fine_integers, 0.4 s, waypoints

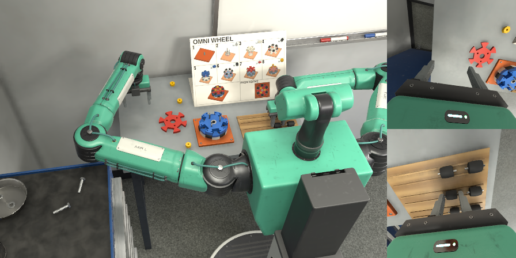R 471 -103 36, 0 0 -100, 0 -100 0, 35. L 568 469 156, -1 0 -100, 0 -100 0, 85. Base. Camera -615 450 1362, 64 -11 -76, -17 -99 1
47120,-10280,3602,31390,-1,-74,3514,56834,46860,15584,-31397,-44,82,8469,0,0,0

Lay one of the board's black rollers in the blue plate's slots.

47123,-10288,3613,31392,-5,-68,1314,56847,46925,15643,-31398,-47,83,8469,-15,-17,0
